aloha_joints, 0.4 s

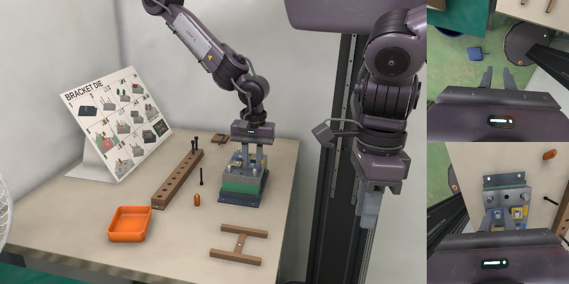R joints 19 69 -103 127 -13 -56 83, 92 -211 87, -1 0 -100, 38 -93 0, 24. L joints 86 37 -124 123 -60 -22 111, 298 139 184, 1 0 -100, -86 -50 0, 24. Torso joints 909. Camera 841 251 531, -72 -57 -39, -62 79 -1
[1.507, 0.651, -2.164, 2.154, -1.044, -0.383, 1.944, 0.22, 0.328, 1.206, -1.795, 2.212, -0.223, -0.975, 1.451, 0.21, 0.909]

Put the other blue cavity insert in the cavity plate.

[1.509, 0.652, -2.163, 2.157, -1.045, -0.383, 1.946, 0.22, 0.325, 1.206, -1.794, 2.214, -0.225, -0.977, 1.452, 0.35, 0.909]
